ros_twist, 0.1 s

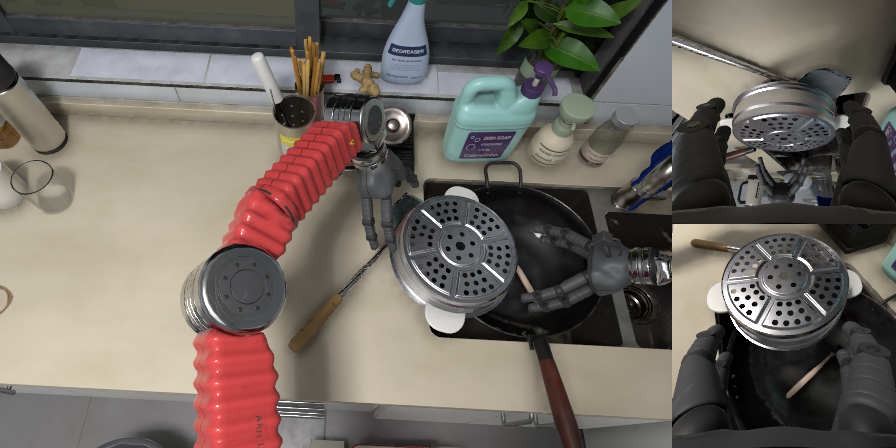R 568 -184 881, 20 73 -65, 95 -30 -5, 126, tips 18 -74 147, 18 74 147, -18 74 147, -18 -74 147. L 655 84 905, -17 -38 -91, 95 -31 -5, 126, tips 18 74 147, 18 -74 147, -18 -74 147, -18 74 147. Camera 242 190 1661, 45 1 -89, 5 -100 2

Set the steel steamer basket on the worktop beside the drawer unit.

right_twist: {linear: {x: 0.003, y: 0.005, z: -0.067}, angular: {x: 0.00, y: 0.00, z: 0.00}}
right_gripper: {position: 0.126}
right_thumb: {thumb_x: 0.000, thumb_y: 0.000, thumb_z: 0.000}
right_index: {index_x: 0.000, index_y: 0.000, index_z: 0.000}
right_middle: {middle_x: 0.000, middle_y: 0.000, middle_z: 0.000}
right_ring: {ring_x: 0.000, ring_y: 0.000, ring_z: 0.000}
left_twist: {linear: {x: 0.000, y: 0.000, z: -0.060}, angular: {x: 0.00, y: 0.00, z: 0.00}}
left_gripper: {position: 0.126}
left_thumb: {thumb_x: 0.000, thumb_y: 0.000, thumb_z: 0.000}
left_index: {index_x: 0.000, index_y: 0.000, index_z: 0.000}
left_middle: {middle_x: 0.000, middle_y: 0.000, middle_z: 0.000}
left_ring: {ring_x: 0.000, ring_y: 0.000, ring_z: 0.000}
